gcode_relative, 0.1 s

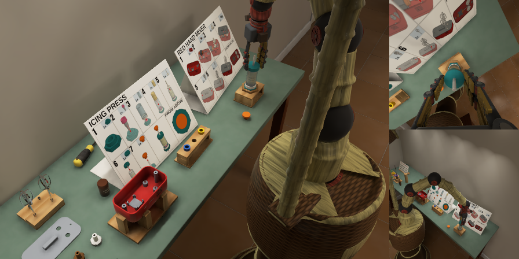R 537 -267 1039, 0 -1 -100, -27 -96 1, 52. Base. Camera -315 750 1960, 54 -45 -71, -63 -77 1

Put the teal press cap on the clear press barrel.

G91 G1 X-0.3 Y0.5 Z-0.3 A0.0 B0.0 C0.0 S62.3
